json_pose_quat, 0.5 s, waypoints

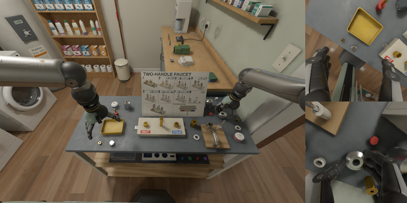R 622 -461 41, 1 1 -100, 83 56 2, 51, tips 0 -35 144, 23 25 146, 0 34 147, -23 25 146. L 438 244 166, 1 0 -100, 53 -85 1, 126, tips 0 76 145, 23 -74 147, 0 -74 147, -23 -74 147. Base. Head 1 47. Camera 136 0 683, 67 1 -74, 2 -100 0
{"right": {"position": [0.622, -0.461, 0.041], "rotation": [0.002, 0.467, 0.884, 0.008], "gripper": 0.051, "thumb": [0.000, -0.035, 0.144], "index": [0.023, 0.025, 0.146], "middle": [0.000, 0.034, 0.147], "ring": [-0.023, 0.025, 0.146]}, "left": {"position": [0.438, 0.244, 0.166], "rotation": [0.003, 0.961, 0.277, 0.005], "gripper": 0.126, "thumb": [0.000, 0.076, 0.145], "index": [0.023, -0.074, 0.147], "middle": [0.000, -0.074, 0.147], "ring": [-0.023, -0.074, 0.147]}, "base": [0.000, 0.000, 0.000], "head": [0.018, 0.827]}

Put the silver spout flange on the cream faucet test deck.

{"right": {"position": [0.562, -0.282, 0.120], "rotation": [-0.003, 0.287, 0.958, 0.008], "gripper": 0.036, "thumb": [0.000, -0.028, 0.143], "index": [0.023, 0.024, 0.146], "middle": [0.000, 0.023, 0.145], "ring": [-0.023, 0.024, 0.146]}}
